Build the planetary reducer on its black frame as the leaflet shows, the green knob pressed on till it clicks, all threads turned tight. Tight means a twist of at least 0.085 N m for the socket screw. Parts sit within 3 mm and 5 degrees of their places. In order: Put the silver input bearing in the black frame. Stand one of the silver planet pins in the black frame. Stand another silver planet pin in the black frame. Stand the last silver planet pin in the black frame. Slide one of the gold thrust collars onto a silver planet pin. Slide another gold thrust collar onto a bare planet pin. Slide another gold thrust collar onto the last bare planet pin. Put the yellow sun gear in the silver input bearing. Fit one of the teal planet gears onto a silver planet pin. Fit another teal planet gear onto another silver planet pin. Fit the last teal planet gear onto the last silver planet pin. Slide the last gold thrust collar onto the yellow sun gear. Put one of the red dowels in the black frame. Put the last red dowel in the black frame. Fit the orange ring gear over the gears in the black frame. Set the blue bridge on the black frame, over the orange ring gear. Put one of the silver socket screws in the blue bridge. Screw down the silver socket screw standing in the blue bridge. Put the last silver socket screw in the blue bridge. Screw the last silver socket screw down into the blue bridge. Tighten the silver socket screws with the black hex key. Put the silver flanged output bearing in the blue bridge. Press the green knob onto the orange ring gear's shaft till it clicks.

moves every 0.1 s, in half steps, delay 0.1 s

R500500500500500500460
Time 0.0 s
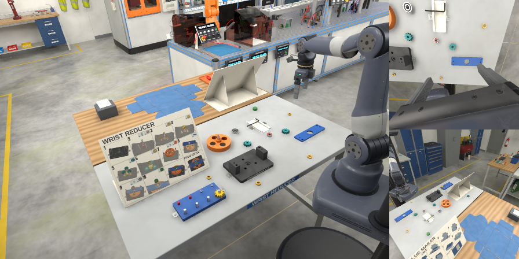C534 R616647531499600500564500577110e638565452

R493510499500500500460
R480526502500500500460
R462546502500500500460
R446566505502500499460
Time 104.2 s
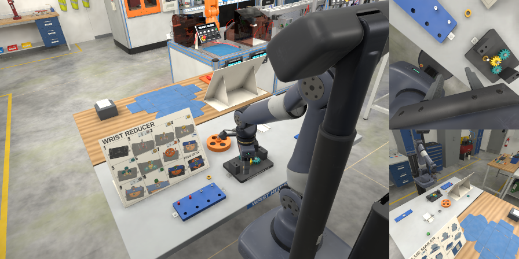C534 R528676433500600500501500600054e560563377

B488572500
B488573500
B488572500
B488572500
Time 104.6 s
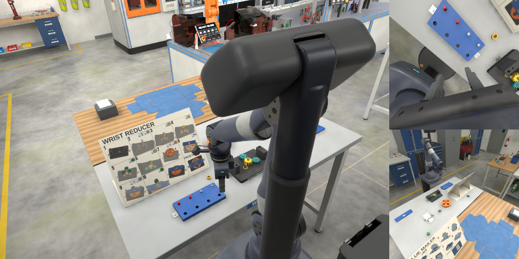C534 R502676413500600500501500600054e535563356

B488571500
B488570500
B489569500
B489568500
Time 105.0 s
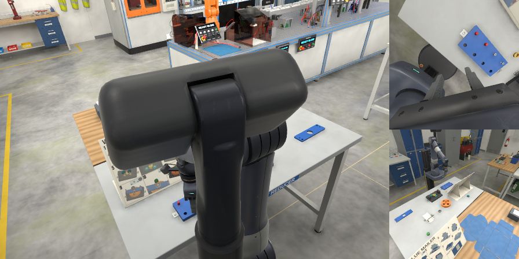C534 R475676390500600500500500600054e510563336

B489565500
B490564500
B490561500
B491558500
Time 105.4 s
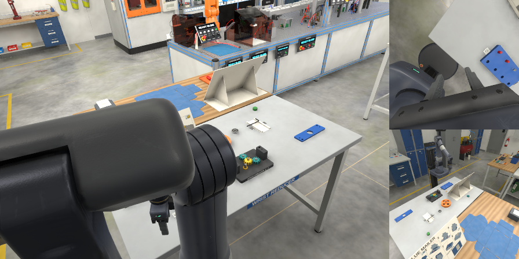C534 R456676375500600500500500600054e488563318

B491554500
B492550500
B492546500
B493543500
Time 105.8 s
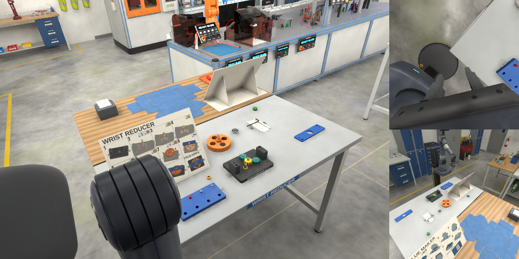C534 R438676360500600500500500600054e471563304

B494538500
B495533500
B495529500
B496523500
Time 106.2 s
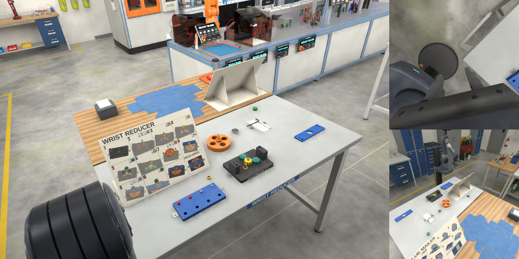C534 R426676350500600500500500600054e459563294

B497518500
B498513500
B499508500
hold
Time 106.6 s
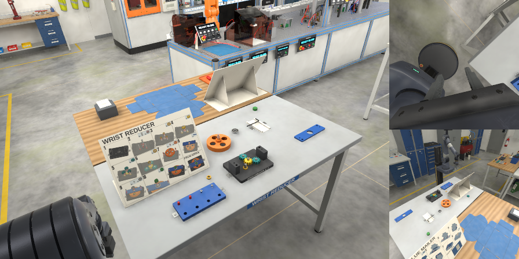C534 R421676346500600500501500600054e454563290

hold
hold
hold
hold
B501501498
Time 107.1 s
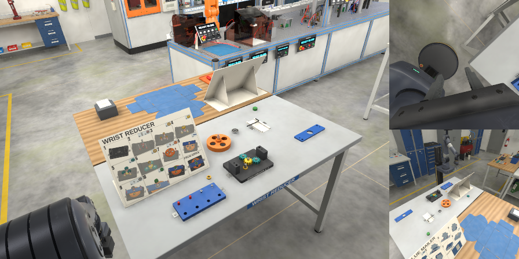C534 R421676347500600500501500600054e454563290

B502505493
B505511487
B508516480
B510521473
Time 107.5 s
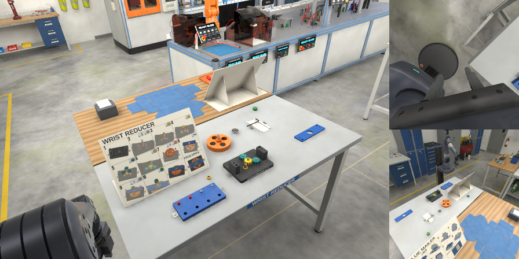C534 R420676348500600500504500600054e450563290

B512526467
B515531461
B518535455
B520539449
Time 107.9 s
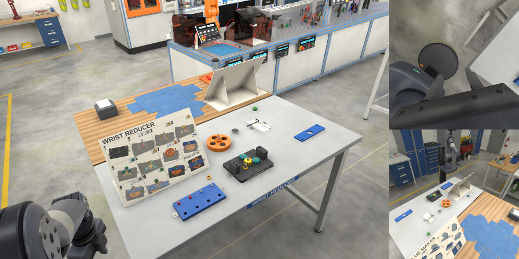C534 R414676352500600500516500599054e437563291

B522542444
B524547438
B526551433
B528554430
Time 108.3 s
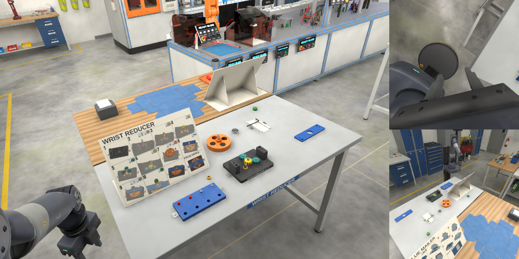C534 R406675359500600500534500594054e417563295

B530555428
B532557424
B532559421
B533562418
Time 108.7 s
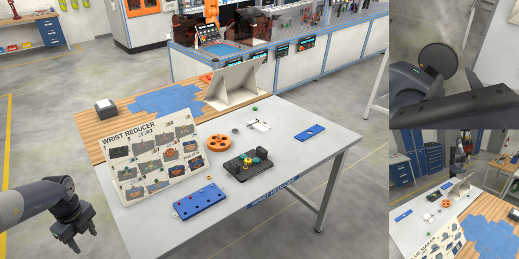C534 R398676371500600500555500584054e395563306

B534563418
B535564416
B534562417
B534562417
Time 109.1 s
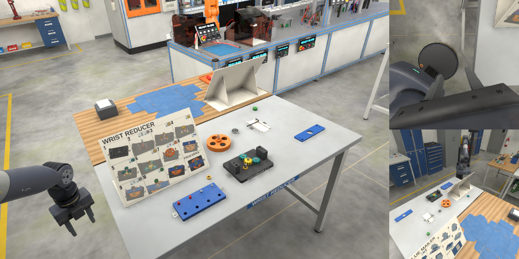C534 R393676385500600500574500567054e373563323

B534562418
B534562418
B533561420
B531558423
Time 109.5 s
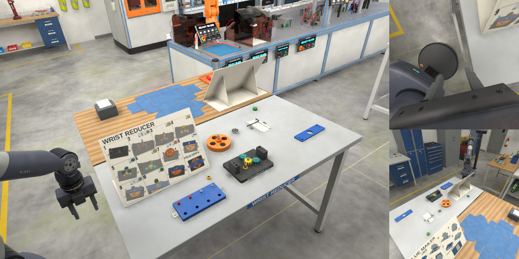C534 R391676400500600500589500547054e357563344

B530555426
B529553430
B527551434
B524548438
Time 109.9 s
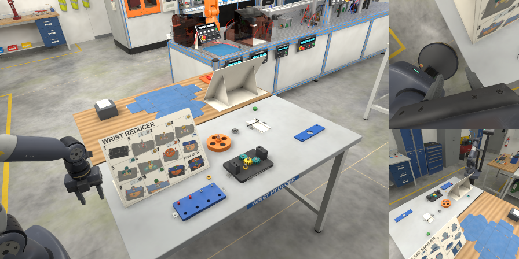C534 R393676414500600500597500524054e348563366

B522544442
B521540447
B519536453
B516531459
